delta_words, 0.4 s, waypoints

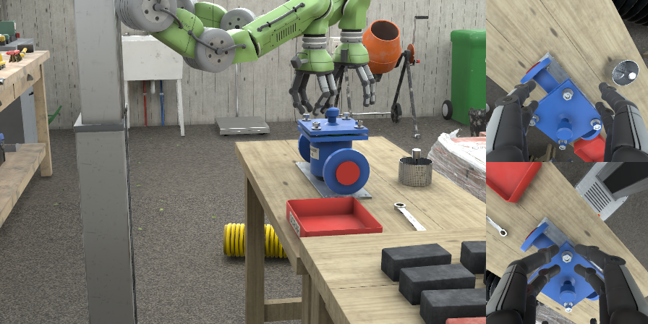R 173 301 1612, 0 100 0, -80 0 61, 22, tips 18 -19 147, 18 19 147, -18 19 147, -18 -19 147. L 289 300 1768, 0 100 0, 83 0 -56, 100, tips 18 58 151, 18 -58 151, -18 -57 151, -18 58 151. Base. Camera 1315, 0 26 96, 100 1 0

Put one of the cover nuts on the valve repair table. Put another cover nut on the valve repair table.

R right 0 tipaway 0 close 1t500501500i500499499m500500500r500501499 L right 0 tipaway 0 open 26t500517495i500484496m500483496r500516496 B500500500
